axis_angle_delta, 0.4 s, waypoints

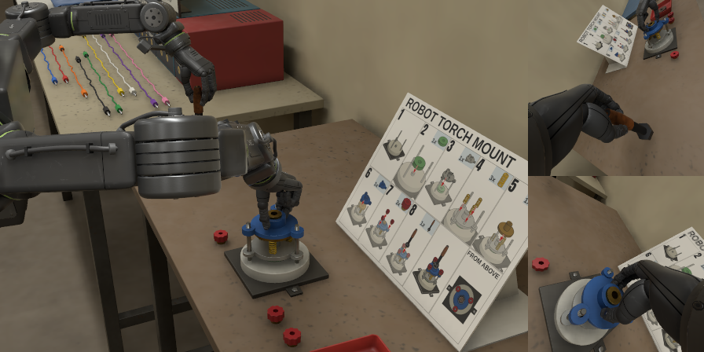R 526 -61 109, 1 0 -100, 75 66 1, 37, tips 13 12 104, 20 62 106, 6 61 106, -8 36 47, -18 35 42. L 463 361 190, 0 0 -100, -76 65 0, 15, tips 13 -24 104, 18 -53 106, 3 -50 105, -10 -45 102, -23 -46 92. Base. Camera 260 -1041 715, 22 86 -46, 97 -25 -2

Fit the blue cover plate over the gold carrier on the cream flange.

right position: 0.0 0.0 0.7; rotation: -0.38 0.90 0.19 0.1; gripper: 4.6; thumb: 0.0 -0.6 0.0; index: 0.0 0.7 0.0; middle: 0.0 0.7 0.0; ring: 0.0 0.0 0.1; little: 0.0 0.0 0.1
left position: 0.0 0.0 0.1; gripper: 0.0; thumb: 0.2 -1.5 -0.5; index: -0.1 1.4 -0.5; middle: -0.1 0.2 -0.1; ring: 0.0 0.0 0.0; little: 0.0 0.0 0.0
base: 0.0 0.0 0.0
